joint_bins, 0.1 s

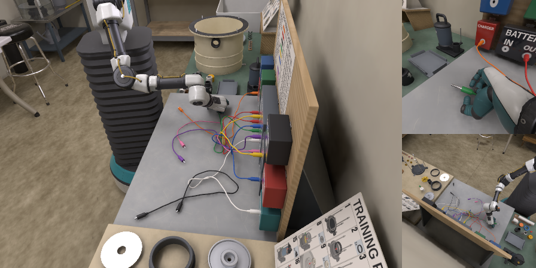R joints 5 38 84 75 -56 -8, 454 -353 786, -3 53 -84, 100 5 0, 14, tips 18 26 106, 18 67 107, 7 43 74, -10 40 66, -22 39 60. Torso joints 379. Base. Camera 306 -1494 1583, 4 77 -64, 99 -10 -5

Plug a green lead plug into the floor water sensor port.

128 128 128 128 128 128 20 128 130 128 128 126 128 128 128 128 128 128 128 128 128 128 128 128 128 128
